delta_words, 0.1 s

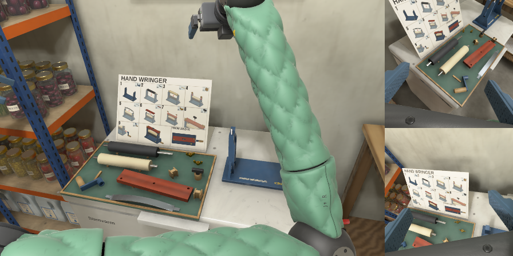R 45 202 707, -20 58 79, 98 8 19, 110. L -602 351 746, 76 59 26, 29 4 -95, 110. Base. Camera 735, -3 58 82, 100 6 0

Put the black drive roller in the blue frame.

R right 3 down 3 away 4 tipaway 0 L right 3 down 1 away 3 tipaway 0 B473528500
